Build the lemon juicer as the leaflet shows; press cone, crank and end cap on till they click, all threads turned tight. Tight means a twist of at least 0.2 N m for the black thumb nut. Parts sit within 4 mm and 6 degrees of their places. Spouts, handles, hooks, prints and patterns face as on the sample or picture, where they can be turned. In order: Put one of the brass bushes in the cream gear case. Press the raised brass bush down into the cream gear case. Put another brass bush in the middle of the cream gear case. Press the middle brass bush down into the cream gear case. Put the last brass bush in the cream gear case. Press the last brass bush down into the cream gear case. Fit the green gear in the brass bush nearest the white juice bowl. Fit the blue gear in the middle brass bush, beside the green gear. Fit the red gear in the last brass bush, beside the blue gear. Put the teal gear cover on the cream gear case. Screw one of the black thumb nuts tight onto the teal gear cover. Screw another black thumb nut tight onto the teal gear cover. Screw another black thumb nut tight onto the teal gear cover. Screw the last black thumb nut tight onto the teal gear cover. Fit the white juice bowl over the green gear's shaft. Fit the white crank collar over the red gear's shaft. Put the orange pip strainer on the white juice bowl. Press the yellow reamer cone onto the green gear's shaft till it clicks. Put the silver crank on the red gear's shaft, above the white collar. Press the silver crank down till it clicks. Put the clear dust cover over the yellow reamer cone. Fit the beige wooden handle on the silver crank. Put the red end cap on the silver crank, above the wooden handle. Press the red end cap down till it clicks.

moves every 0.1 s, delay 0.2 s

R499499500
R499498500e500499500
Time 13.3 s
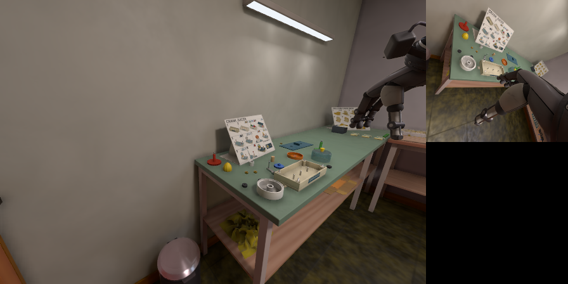C517 R581515325500600500517500599081t513490603i518589604m503590605r489590602e556525257 E511517

R499495500e500495500
R499490499e499490499
R498484499e499485499
R498479499e500479499
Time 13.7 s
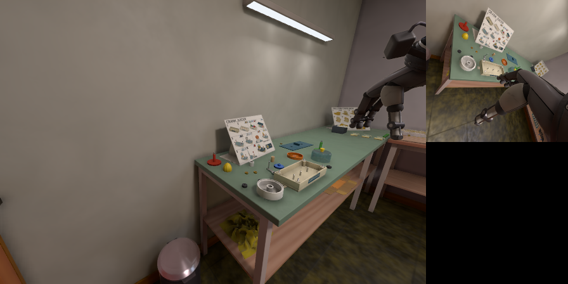C517 R581515325500600500517500599081t513490603i518589604m503590605r489590602e556525257 E511517

R498474500e503479504
R499469500e513486515
R499468500e514487516
R500470501e510482511
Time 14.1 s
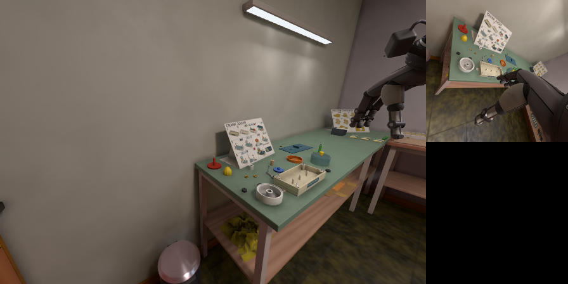C517 R581515325500600500517500599081t513490603i518589604m503590605r489590602e558526258 E511517

R499470500e504476504
R498469499e502474502
R498470500e500473501
R499471500e499472499
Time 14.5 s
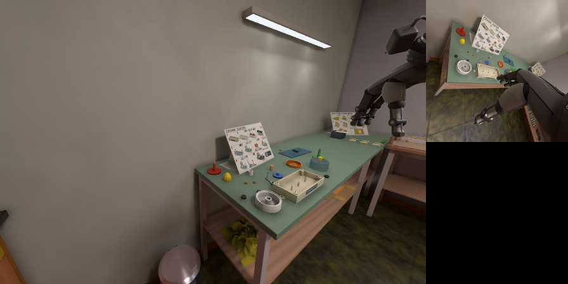C517 R581514325500600500517500599081t513490603i518589604m503590605r489590602e560530261 E511517

R499471501e499471499
R498470500e499471499
R498470500e499471499
R498471500e499471499
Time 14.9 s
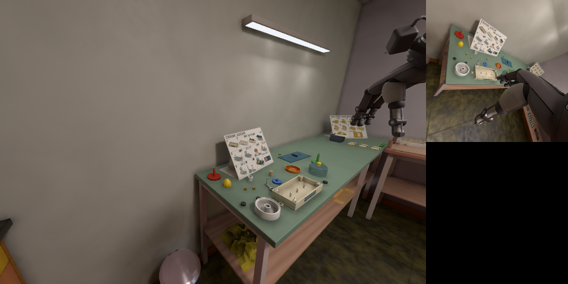C517 R581514325500600500517500599081t513490603i518589604m503590605r489590602e560529261 E511517

R499471500e499472499
R499469500e501473501
R499469500e501473501
R499470500e500472500
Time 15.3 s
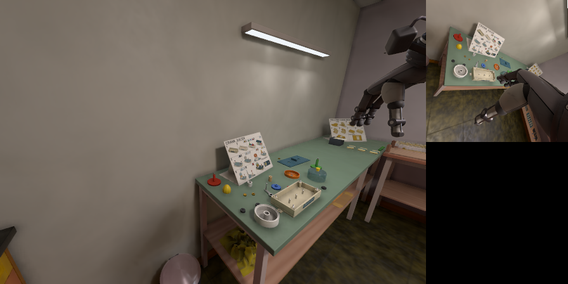C517 R581514325500600500517500599081t513490603i518589604m503590605r489590602e560529261 E511517

R499470500e500472500
R498470500e500472500
R498470500e500472500
R498471500e499472499
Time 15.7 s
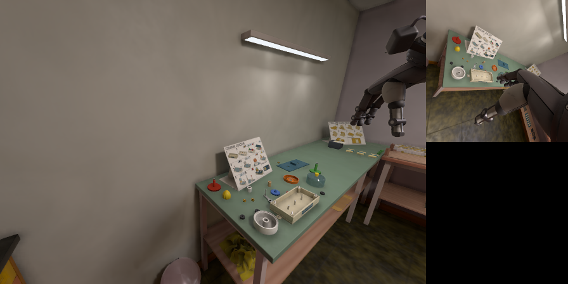C517 R581514325500600500517500599081t513490603i518589604m503590605r489590602e560529261 E511517

R499470500e500472500
R499471499e499471499
R499472499e496469496
R498475500e488462487
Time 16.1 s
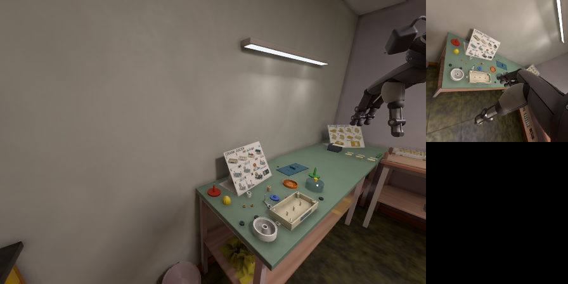C517 R581514325500600500517500599081t513490603i518589604m503590605r489590602e560529261 E511517

R498480500e485461482
R498485499e489471486
R498491499e495486494
Re499496499
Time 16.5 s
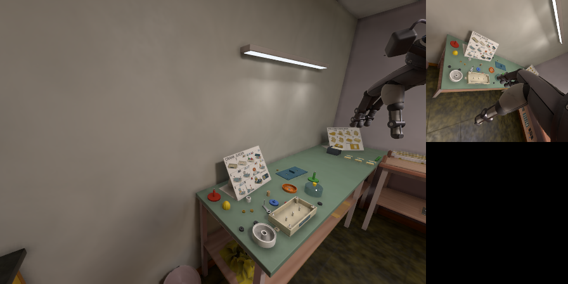C517 R581515325500600500517500599081t513490603i518589604m503590605r489590602e557525257 E511517

hold
hold
hold
hold
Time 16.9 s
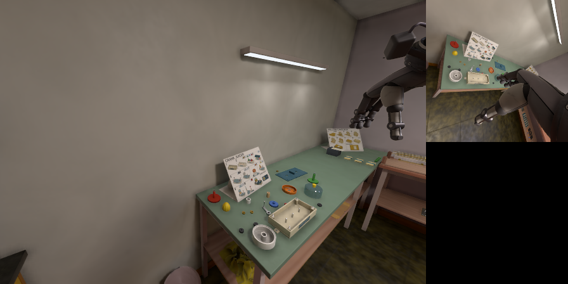C517 R581516325500600500517500599081t513490603i518589604m503590605r489590602e556525256 E511517

E491510
E470535
E441569
E414599
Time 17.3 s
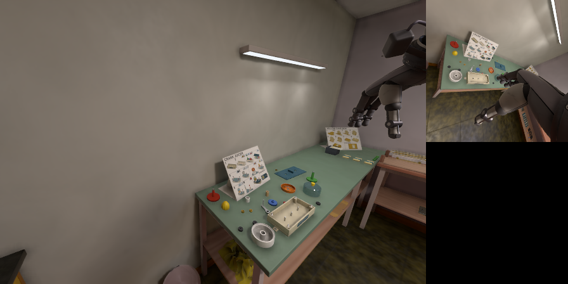C519 R578515328500600500514500599081t513490603i518589604m503590605r489590602e555524258 E509519

E400615
E403612
E424589
E454554
